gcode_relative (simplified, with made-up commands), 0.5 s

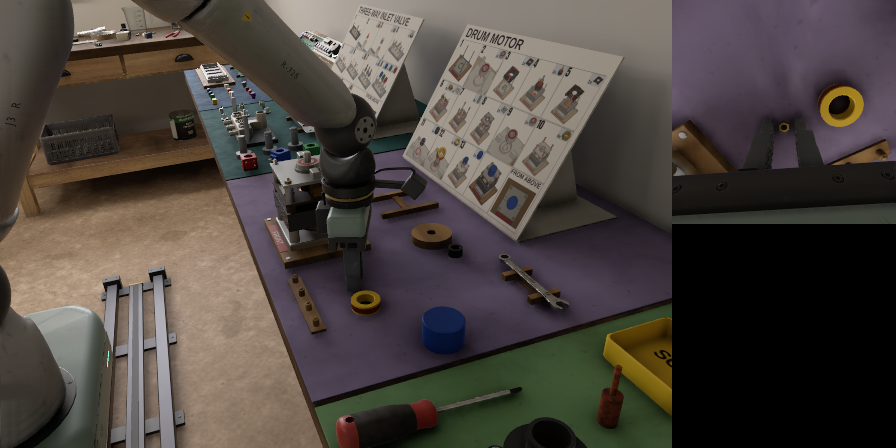R 497 67 13, 0 0 -100, -43 -91 0, 20. Camera 300 -566 442, 24 86 -46, 95 -30 -7

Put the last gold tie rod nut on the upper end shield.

G91 G1 X-0.1 Y0.1 Z0.1 A0.0 B0.0 C0.5 S0.4
